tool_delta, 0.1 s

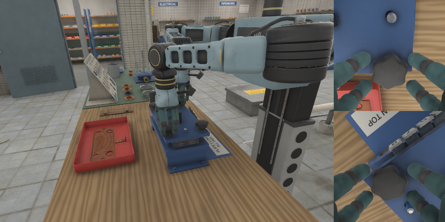R 52 300 779, 0 100 0, -35 0 -94, 41, tips 19 -29 131, 19 28 131, -19 29 131, -19 -28 131. L -9 300 540, 0 100 0, 20 0 -98, 41, tips 18 28 131, 19 -29 131, -19 -29 131, -19 29 131. Base. Camera 1291, -1 41 91, 100 3 0

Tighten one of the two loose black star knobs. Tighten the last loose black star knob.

R500500499500500472478t500511501i500489500m500488500r500512500 L500500500500500472477t500488500i500512500m500511500r500488500
